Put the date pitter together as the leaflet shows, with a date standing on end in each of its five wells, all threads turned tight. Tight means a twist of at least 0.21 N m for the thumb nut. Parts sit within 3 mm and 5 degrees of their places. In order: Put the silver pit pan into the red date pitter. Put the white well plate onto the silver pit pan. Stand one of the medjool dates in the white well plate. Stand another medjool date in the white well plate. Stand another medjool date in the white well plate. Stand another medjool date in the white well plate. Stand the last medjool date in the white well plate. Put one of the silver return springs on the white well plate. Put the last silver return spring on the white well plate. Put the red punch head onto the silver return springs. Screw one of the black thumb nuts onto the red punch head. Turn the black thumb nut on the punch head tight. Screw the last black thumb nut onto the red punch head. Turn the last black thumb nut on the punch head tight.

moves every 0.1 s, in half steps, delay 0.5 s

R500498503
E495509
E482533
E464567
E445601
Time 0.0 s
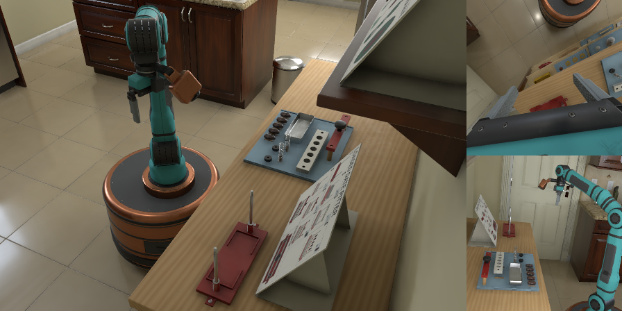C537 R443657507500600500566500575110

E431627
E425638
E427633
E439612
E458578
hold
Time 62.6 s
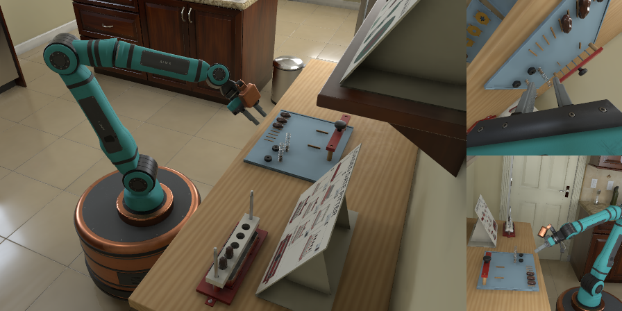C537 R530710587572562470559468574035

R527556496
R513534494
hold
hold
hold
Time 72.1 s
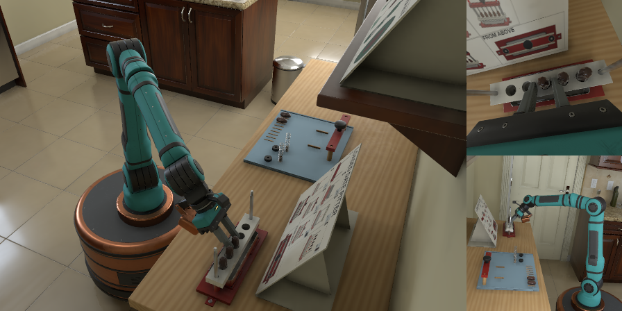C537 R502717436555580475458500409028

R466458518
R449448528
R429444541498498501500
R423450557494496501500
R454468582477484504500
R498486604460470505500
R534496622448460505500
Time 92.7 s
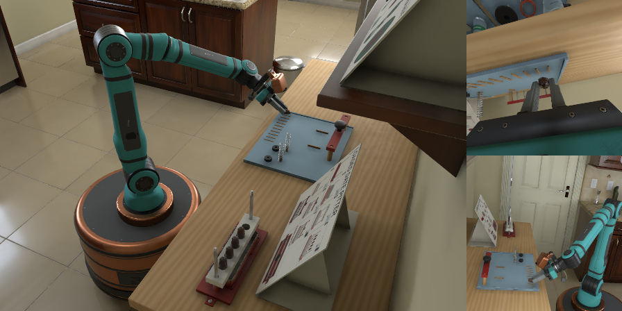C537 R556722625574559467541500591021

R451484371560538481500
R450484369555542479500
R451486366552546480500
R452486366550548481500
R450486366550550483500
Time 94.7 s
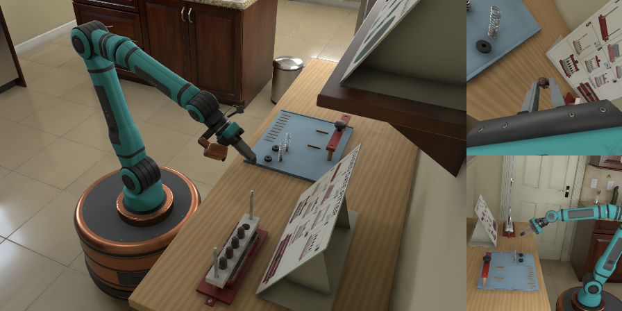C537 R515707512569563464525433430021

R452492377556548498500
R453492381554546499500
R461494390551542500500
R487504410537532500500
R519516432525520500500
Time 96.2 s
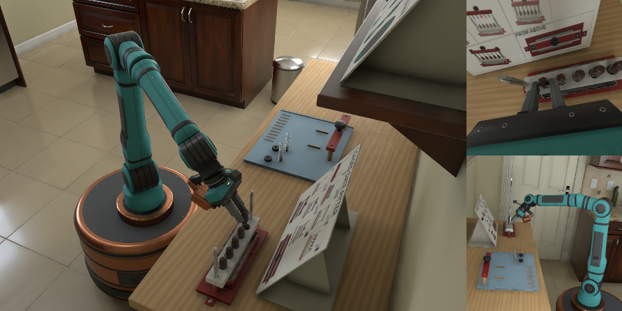C537 R510711453553581476458500409021

hold
R500498504
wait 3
R499504503
R499510503
R499516503
R501518502
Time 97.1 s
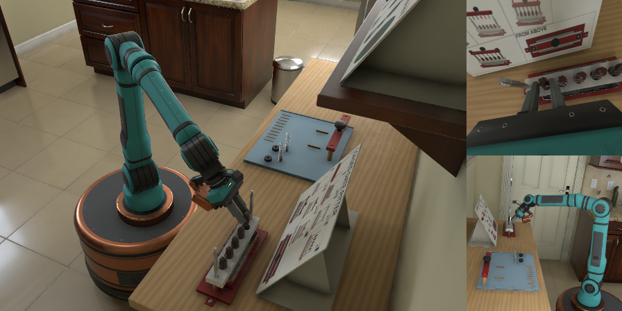C537 R510711454554581475458500409021

R501518502
R501516502
R499508503
hold
hold
R499498503500500500507
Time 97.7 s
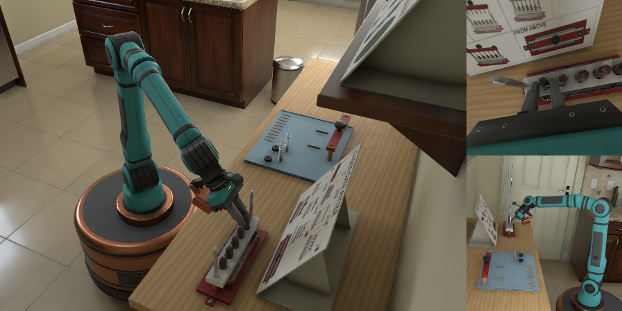C537 R511715454554581476459500409021

hold
hold
hold
hold
hold
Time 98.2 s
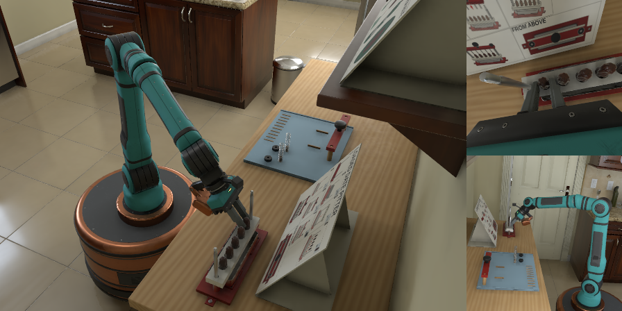C537 R511716454554581475458500409027

R494486505
R484476509
R466458518
R448448526
R430444539497498499500
R424450550491494500500
R450466558477482502500
R488482562458468503500
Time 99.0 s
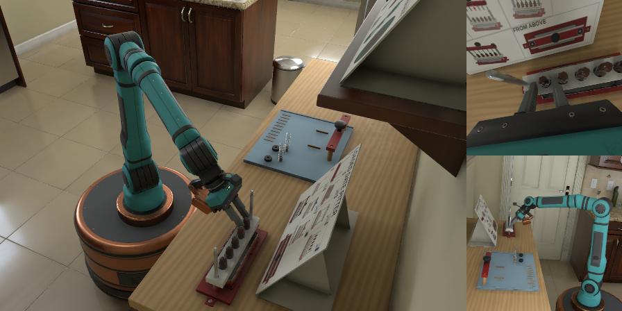C537 R508713455554581476458500409028

R520494565448458504500
R532496567442454503512
R531494568443454505500
R530494569444454505500
R529494571445454511500
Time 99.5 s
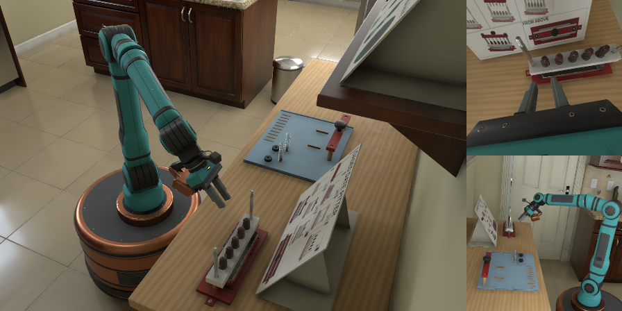C537 R496704465556578471467488406028

R530496572447454517500
R530496575448454521500
R531498576449454522500
R531498577449454523500
R531498578450454524500
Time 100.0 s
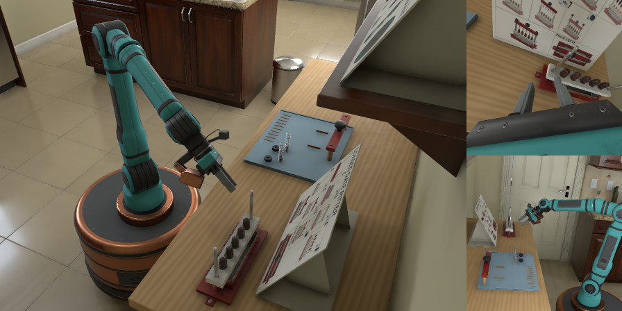C537 R503704480565565461502447415040

R530498575452454526500
R530498576452452526500
R529500576453452526500
R529498578455452526500
R529500577454452526500
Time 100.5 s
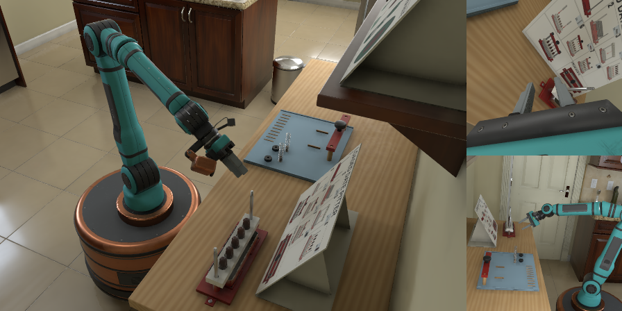C537 R511704497568561460539423450040

R531500576454452525500
R530500575453450525500
R530498577452450524500
R528498576454450524500
R530500578455452524500
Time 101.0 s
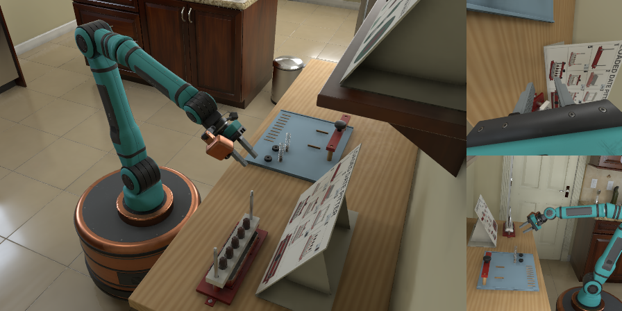C537 R518704513570561462565424498040

R530500577452452523500
R531500576451452521500
R530498576449452519500
R530498574449452519500
R529500571450454517500
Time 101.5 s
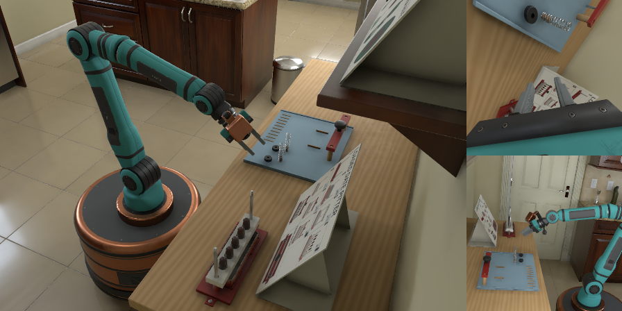C537 R524704530571562466569447549040

R530506562455458516500
R536526539469470511500
R543544515485484505500
R540550496
R529536492
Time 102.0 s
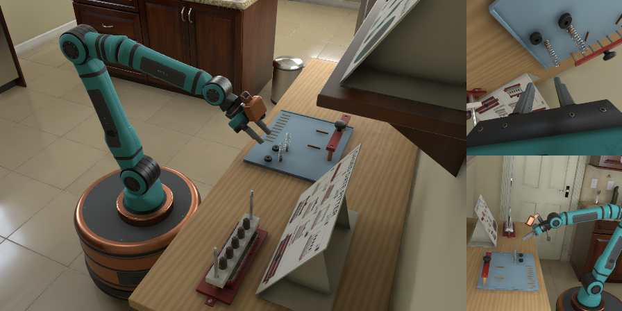C537 R532704547573561468550485586040

R513518495
hold
hold
hold
hold
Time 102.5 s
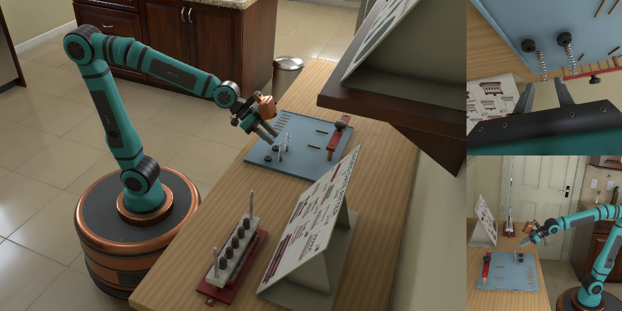C537 R540713550574560470538500593040

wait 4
R507504495
R516510491
R528520489
R533524486
R530522488
R524518490
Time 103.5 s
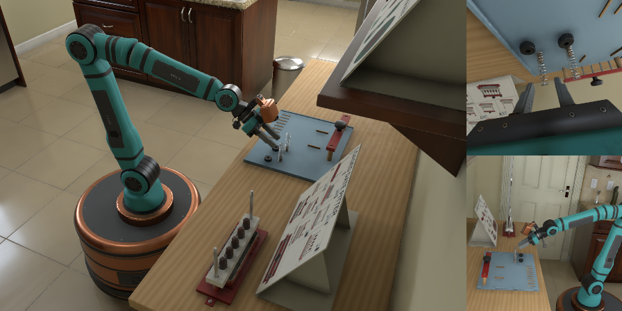C537 R541714550574560470538500593040

R513508495
hold
hold
R498498501499500498473
hold
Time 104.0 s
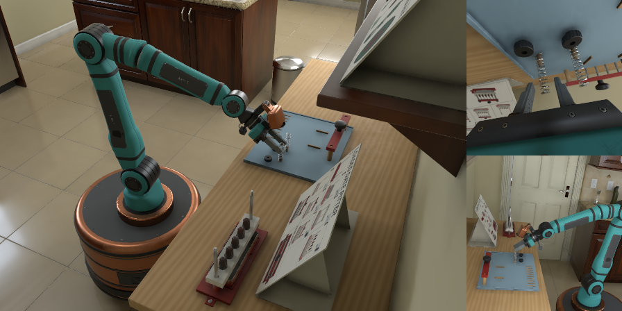C537 R548719547574560470538500593040

hold
hold
hold
R498498501500500500495
hold
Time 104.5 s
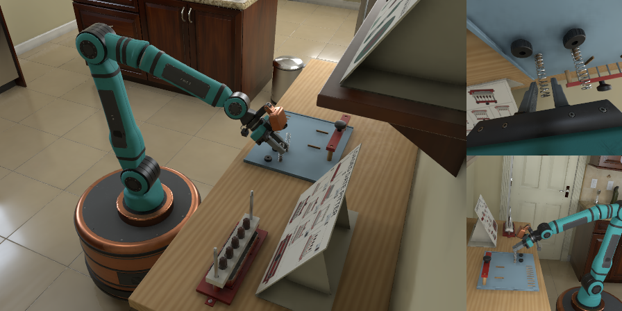C537 R548719547574559469538500593017

hold
R498486501
R498470501
R498442501
R496424495
R484418472500502500500
R471428440500504500500
R453444402500506500500
R442456377500508500500
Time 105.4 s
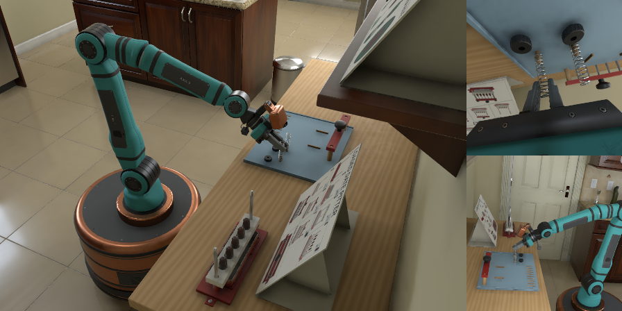C537 R548713547574559469538500593016

R435462363500508500500
R432464360498510501500
R432462360498510501500
R432464359498510501500
R433464357498510501500
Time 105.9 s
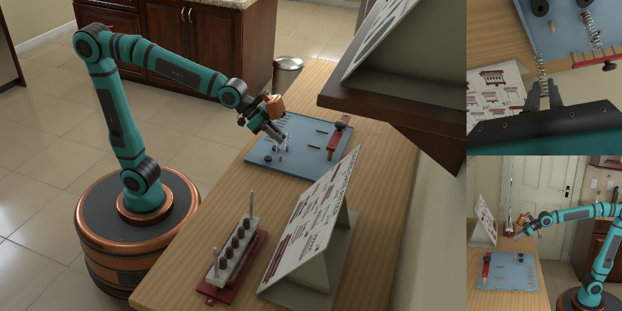C537 R542701532574560468540500592016

R433464357498510501500
R433464357498510501500
R434464359500508500500
R432464359500508500500
R432464359500510500500
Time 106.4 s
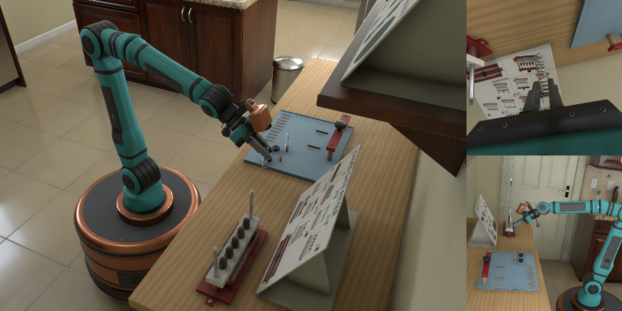C537 R527693501571560464546500589016

R433464359497510499500
R433464359497510499500
R433464360498510501500
R433464360498510501500
R436464360498510501500
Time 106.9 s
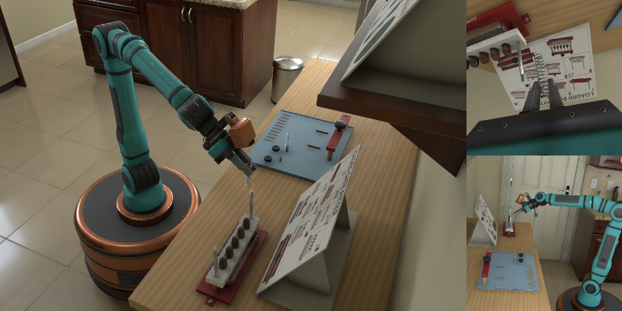C537 R513685469569560460551499586016

R436464360499508498500
R437466366499508498500
R443470374499508498500
R477486399
R513504426498504501500
